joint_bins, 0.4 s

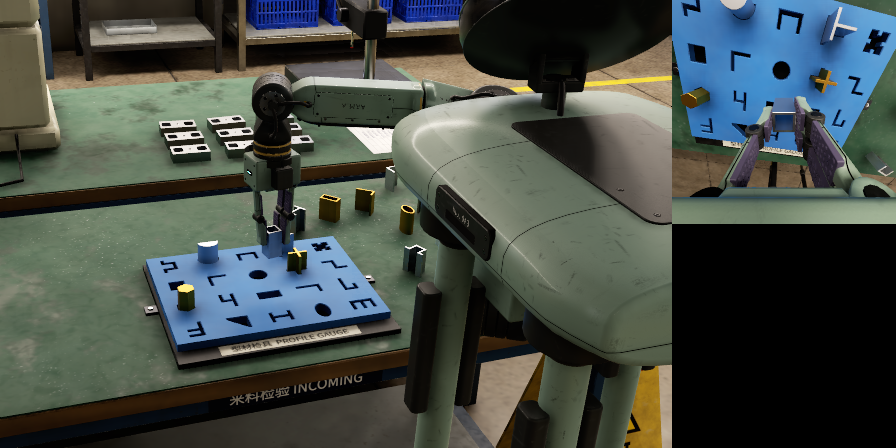R joints 31 111 -83 103 -67 92 63, 658 195 119, -1 0 -100, 19 -98 0, 25. Torso joints 618. Base. Camera -737 597 851, 84 -31 -44, -33 -94 4

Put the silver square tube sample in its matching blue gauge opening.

63 117 113 71 113 135 157 32 128 128 128 128
